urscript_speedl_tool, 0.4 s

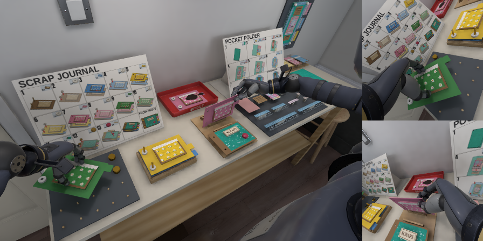R 253 476 648, -75 52 -42, -50 -3 87, 0, tips 15 40 124, 24 52 126, 6 52 124, -10 40 62, -21 40 56. L -283 504 301, 0 100 0, -8 0 -100, 57, tips 14 -11 125, 24 -81 126, 7 -85 125, -10 -43 56, -22 -41 51. Base. Camera 598, 4 69 72, 100 -6 0

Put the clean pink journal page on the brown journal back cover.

speedl(in_tool([0.108, -0.010, 0.030, 0.25, -0.04, 0.44]), a=5) # right
rq_move(255) # right
set_thumb([0.000, 0.000, 0.000]) # right
set_index([0.000, 0.000, 0.000]) # right
set_middle([0.000, 0.000, 0.000]) # right
set_ring([-0.001, 0.000, -0.007]) # right
set_little([-0.001, 0.000, -0.006]) # right
speedl(in_tool([0.000, 0.000, 0.000, 0.00, 0.00, 0.00]), a=5) # left
rq_move(143) # left
set_thumb([0.000, 0.000, 0.000]) # left
set_index([0.000, 0.000, 0.000]) # left
set_middle([0.000, 0.000, 0.000]) # left
set_ring([0.000, 0.000, 0.000]) # left
set_little([0.000, 0.000, 0.000]) # left
set_base([0.000, 0.000, 0.000])
